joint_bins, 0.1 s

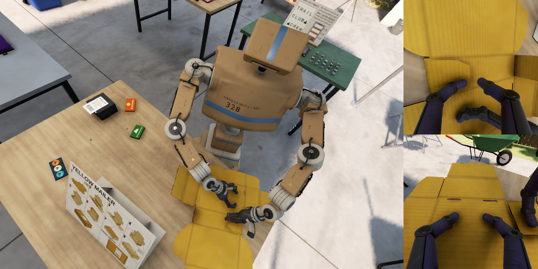R joints 70 8 -91 61 -38 15 141, 444 69 17, 0 76 -66, 100 0 0, 44, tips 0 -31 146, 0 30 146. L joints 89 0 -121 41 -38 32 -120, 553 53 30, 12 -45 -88, 0 -89 45, 19, tips 0 21 146, 0 -14 144. Torso joints 474. Base. Camera 721 -193 952, -54 2 -84, -20 97 15

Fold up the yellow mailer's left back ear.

128 128 128 128 128 128 128 111 128 128 128 128 128 128 138 139 132 146 121 127 129 49 128 128 128 128 127 129 128 128 128 128
